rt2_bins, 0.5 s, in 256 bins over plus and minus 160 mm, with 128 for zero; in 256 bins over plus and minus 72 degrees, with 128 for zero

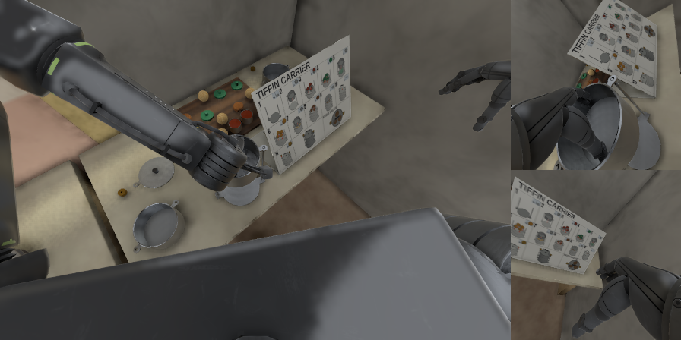R 322 -467 336, 0 0 -100, 100 0 0, 81, tips 13 -11 103, 18 89 104, 3 90 105, -11 90 102, -24 88 86. L 357 -10 188, 1 2 -100, -98 20 0, 81, tips 2 6 103, 18 -100 98, 3 -100 104, -8 -34 56, -18 -33 50. Base. Camera 115 -13 612, 45 -8 -89, -17 -98 0

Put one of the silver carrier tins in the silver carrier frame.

0 128 128 128 128 128 128 0 128 128 128 128 128 128 128 128 128 128 128 128 128 128 128 128 128 118 128 128 128 0 128 128 128 128 128 128 128 128 128 128 128 128 128 128 128 128 128 128
